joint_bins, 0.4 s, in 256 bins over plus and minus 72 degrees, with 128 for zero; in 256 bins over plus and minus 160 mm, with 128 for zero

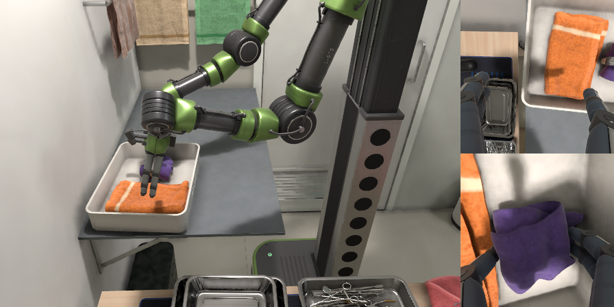R joints -25 34 40 26 -60 108, 605 41 36, 3 -21 -98, -8 -97 21, 82, tips 0 -50 145, 12 49 147, -12 48 147. L joints 17 13 97 41 -108 79, 563 288 186, 22 3 -98, -7 -100 -5, 126, tips 0 75 145, 12 -74 147, -12 -74 147. Torso joints 845. Base. Camera 381 1083 781, -3 -83 -56, -100 3 -1

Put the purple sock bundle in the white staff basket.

128 119 166 125 103 139 220 128 115 128 128 141 128 128 141 128 128 128 128 128 128 128 255 128 128 128 128 128 128 128 128 128 128 128 128 128
